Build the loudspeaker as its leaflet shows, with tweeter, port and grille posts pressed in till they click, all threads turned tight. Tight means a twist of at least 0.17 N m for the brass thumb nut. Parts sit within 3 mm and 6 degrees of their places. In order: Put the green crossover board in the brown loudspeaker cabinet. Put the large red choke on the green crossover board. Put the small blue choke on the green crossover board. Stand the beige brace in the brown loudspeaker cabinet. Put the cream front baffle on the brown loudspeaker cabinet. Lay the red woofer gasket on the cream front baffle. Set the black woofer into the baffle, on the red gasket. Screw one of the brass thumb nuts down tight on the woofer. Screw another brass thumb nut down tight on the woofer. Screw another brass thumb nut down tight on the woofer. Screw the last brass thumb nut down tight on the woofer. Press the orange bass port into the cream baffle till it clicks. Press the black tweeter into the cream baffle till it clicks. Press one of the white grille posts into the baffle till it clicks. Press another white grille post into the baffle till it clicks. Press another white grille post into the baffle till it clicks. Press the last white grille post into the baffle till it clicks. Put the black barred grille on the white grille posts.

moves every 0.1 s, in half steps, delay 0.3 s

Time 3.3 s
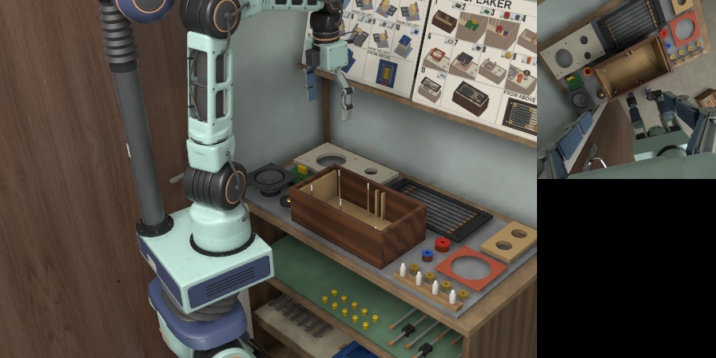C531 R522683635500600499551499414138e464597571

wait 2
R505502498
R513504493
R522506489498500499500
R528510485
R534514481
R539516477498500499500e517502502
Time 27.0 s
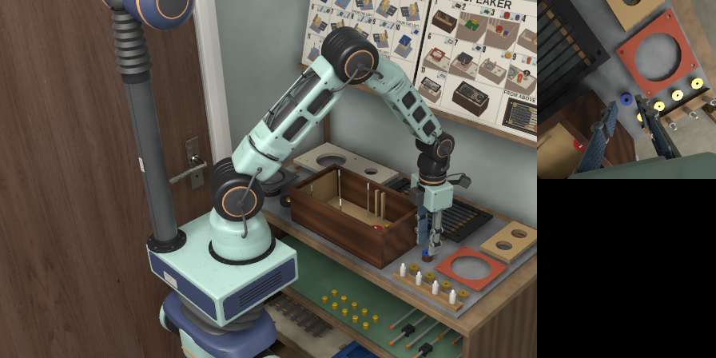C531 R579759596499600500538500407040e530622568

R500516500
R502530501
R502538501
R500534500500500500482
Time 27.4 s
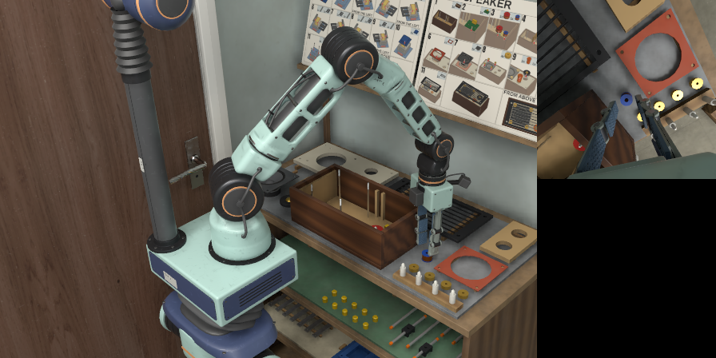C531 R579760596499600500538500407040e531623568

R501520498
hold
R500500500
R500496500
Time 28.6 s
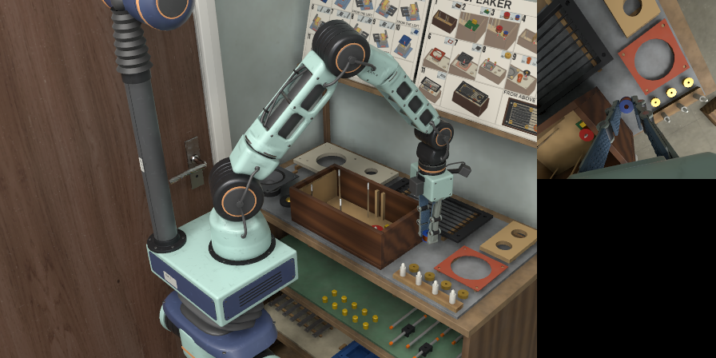C531 R578744597500600500547500412025e523616566

R455480529500408500500
R454490530499406502500
R456498532499406502500e497496485
R457502530502406501500
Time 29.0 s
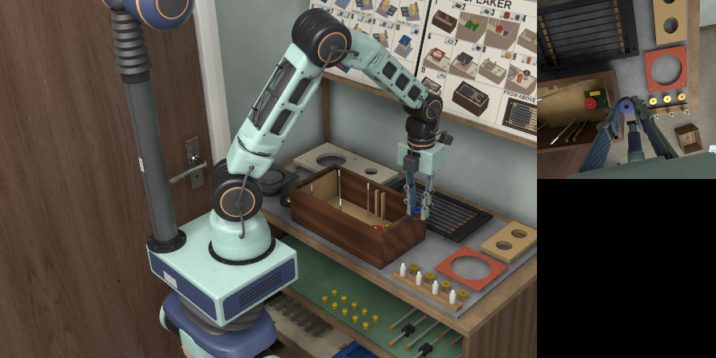C531 R569736603500600500589500455025e516610563

R459514527502414501500
R463528525502424501500
R475556519500448500500
R487574510500472500500
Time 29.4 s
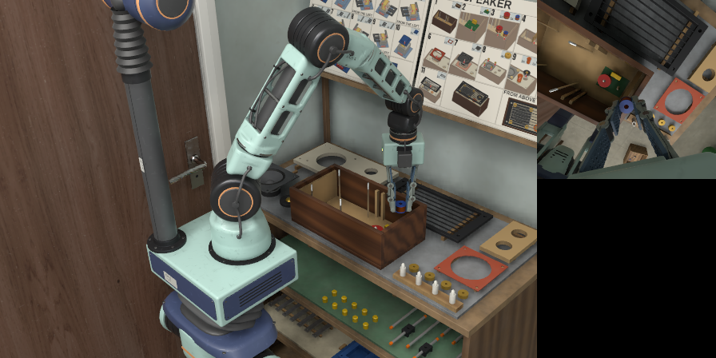C531 R561737608500600500599500512025e515610560

R495570504
R500550500501498498500
R500526500
R500508500
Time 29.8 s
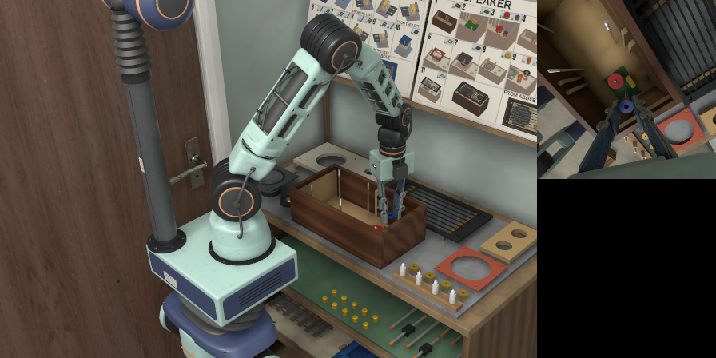C531 R558750611499600499593501537025e523615563

hold
hold
R500510497
R500518497
R498520499
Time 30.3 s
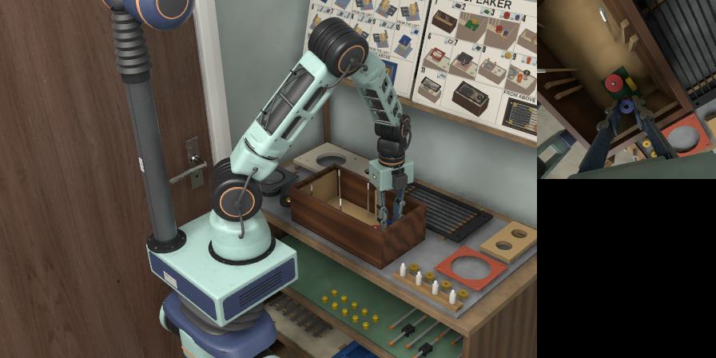C531 R558754611500600500593500538025e525617565

R500514500
R500508500
hold
hold
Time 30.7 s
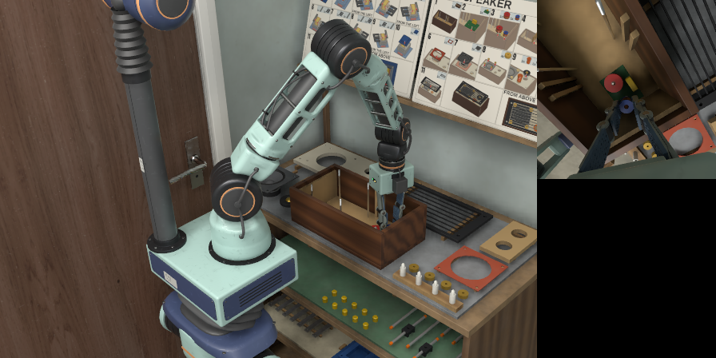C531 R558757611500600500593500538025e527618566

R500510500
R500522500
R500528500
R501524498
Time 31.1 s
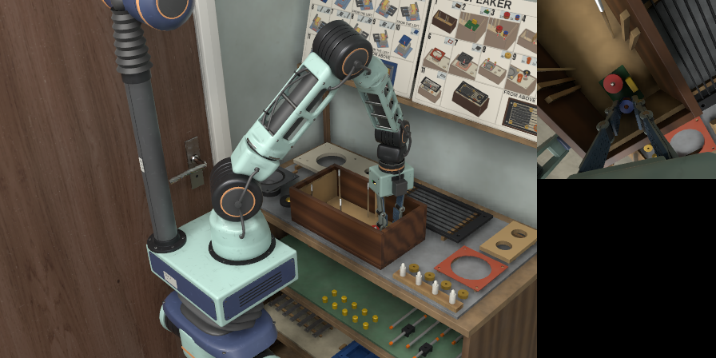C531 R558758611500600500593500538025e527619566

R500514500
hold
hold
hold
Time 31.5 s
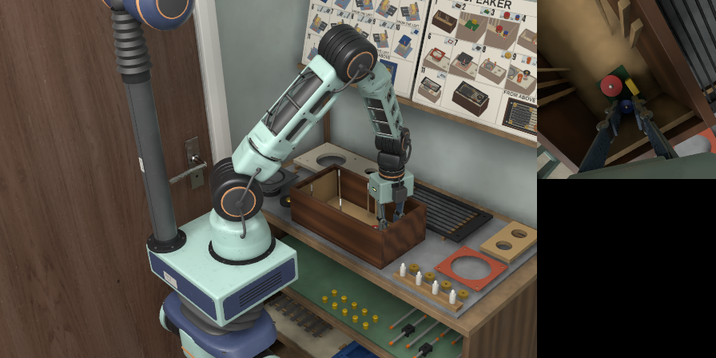C531 R558763611500600500593500538025e530622568

R500500500500500500510
R500500500500500500509
hold
hold
R500488500
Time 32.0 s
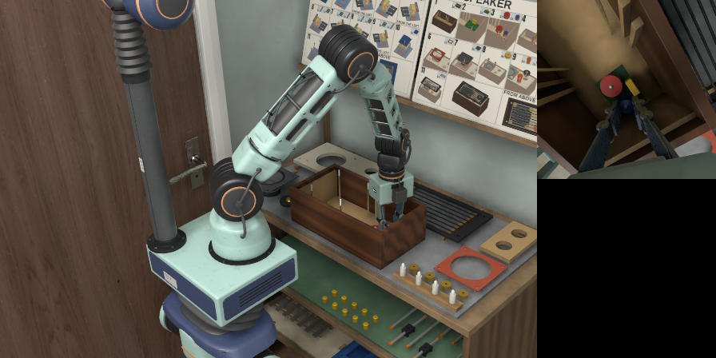C531 R558763611500600500593500538036e530622568

R500466500
R500438500
R498412499
R504398498498498499500
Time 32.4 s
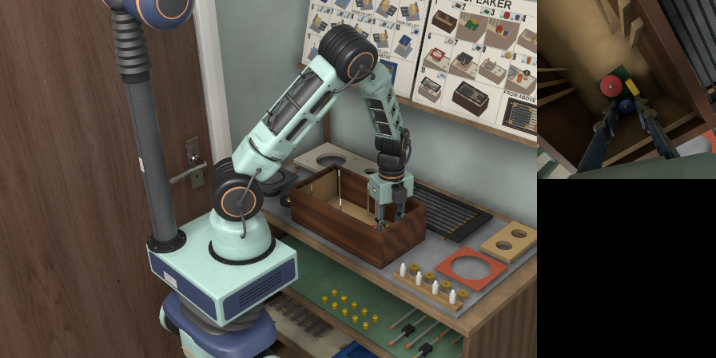C531 R558762611500600500593500538035e528620567

R512396494495498496500
R527414488489496491500
R547438481479492484500
R561466473473488479518
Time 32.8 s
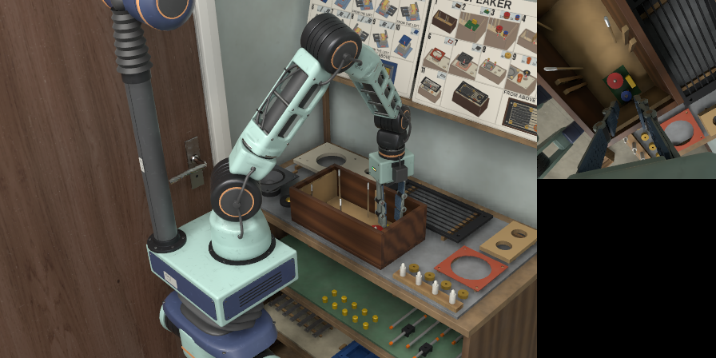C531 R559740610502600498592499538035e516610561

R566486470471488478500
R566496470470488480500
R568500471469490478500e526522532
R569502470467490477500
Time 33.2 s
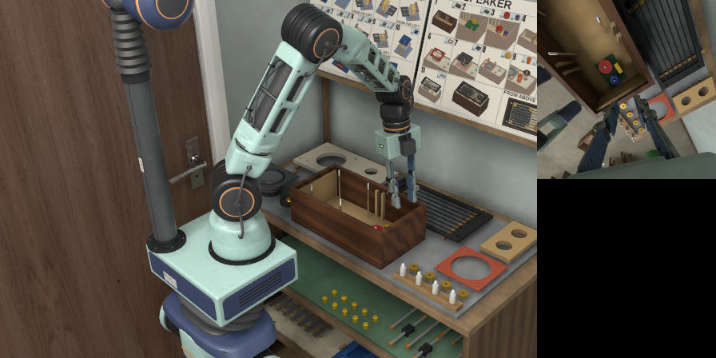C531 R571731605516597482589494546046e513609565

R567502468469488478500
R566502470469488478500
R568502471469490478500
R568502471466490479500
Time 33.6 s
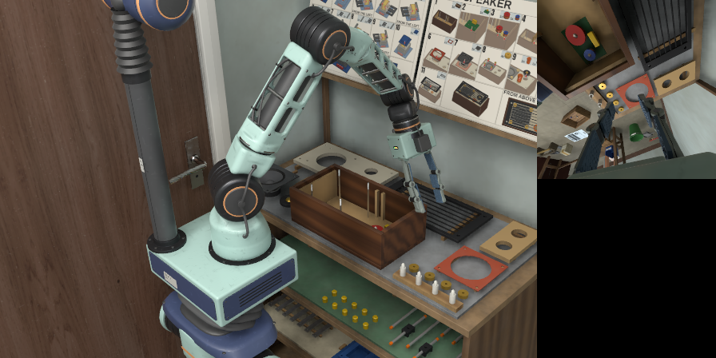C531 R585731598532587463583492555053e518614573

R566502470466490479500
R568508474466490482500
R573516480468492483500
R579532495471494485500
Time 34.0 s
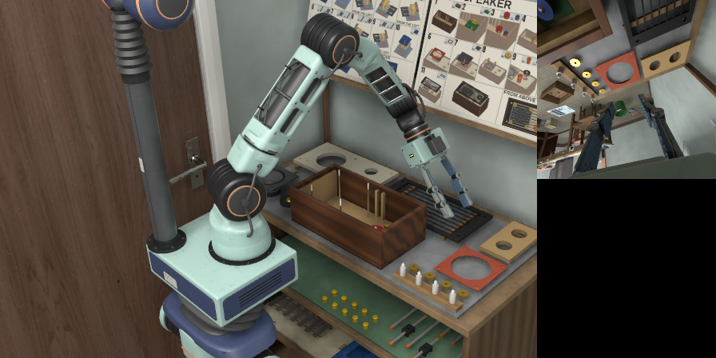C531 R598731593546573449579494562053e524621582

R582552515477494487500
R576570533486496492500e552606547
R566578546e544606538
R559580551e536610535
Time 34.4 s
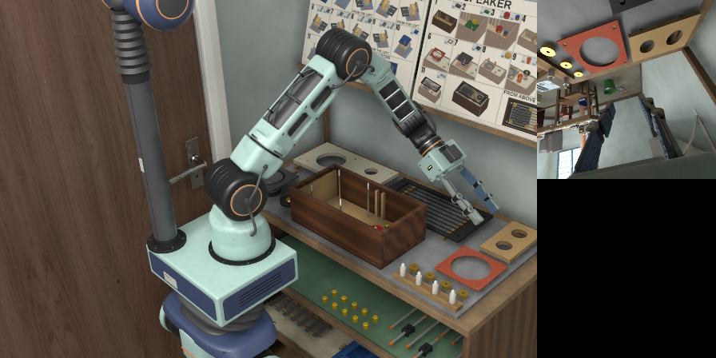C531 R614735590556554437575499566053e533637593

R557580554e528614532
R548568547
R534552534
R520532520
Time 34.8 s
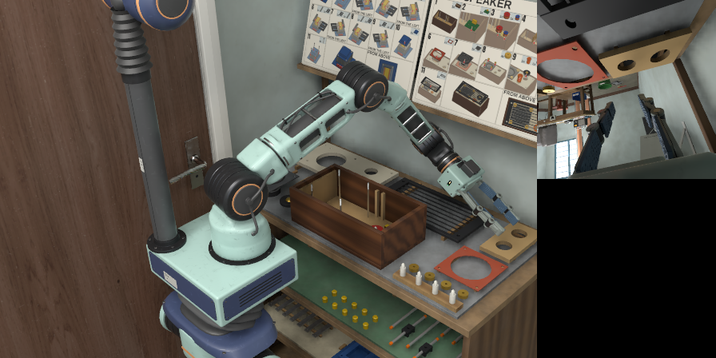C531 R630753602557550435575501566053e542661600

R508514509
R503504502
hold
hold
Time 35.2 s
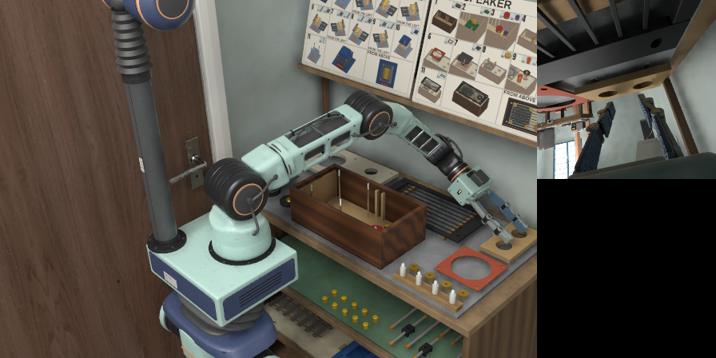C531 R635760607558550435574501567053e543673603

R499512502
R498522503
R498528503
R499524502
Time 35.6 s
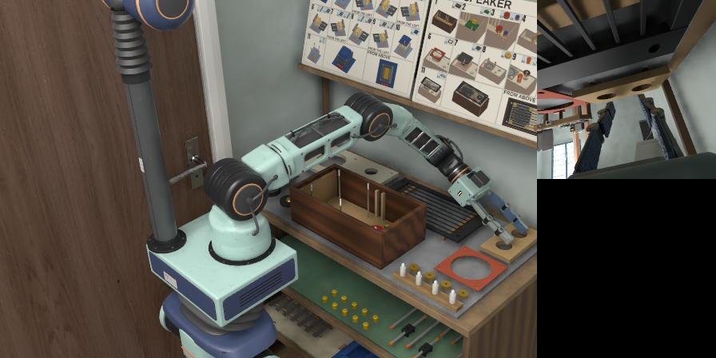C531 R635760607558550436574500567053e543673603

R500514500
hold
hold
R500500500500500500469
